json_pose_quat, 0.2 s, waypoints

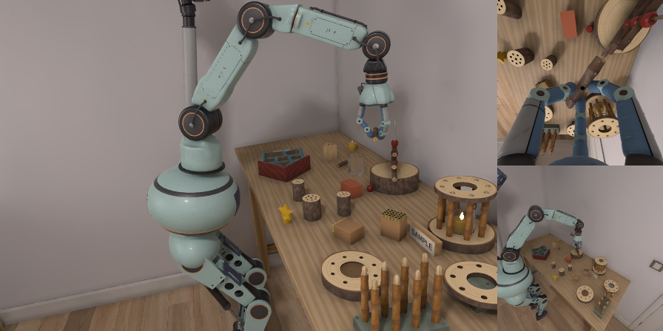R 499 -209 243, 0 0 -100, 93 -38 0, 23, tips 0 -15 147, 18 11 146, -18 11 147. Base. Camera 93 -1233 584, 1 94 -35, 99 -6 -12
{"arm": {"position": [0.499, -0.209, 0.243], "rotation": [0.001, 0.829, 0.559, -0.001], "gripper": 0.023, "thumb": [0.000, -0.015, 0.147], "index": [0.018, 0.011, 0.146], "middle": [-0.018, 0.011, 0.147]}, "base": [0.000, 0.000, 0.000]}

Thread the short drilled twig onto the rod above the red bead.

{"arm": {"position": [0.535, -0.178, 0.267], "rotation": [-0.002, 0.832, 0.555, 0.002], "gripper": 0.008, "thumb": [0.000, -0.001, 0.139], "index": [0.014, 0.001, 0.143], "middle": [-0.013, 0.001, 0.144]}}
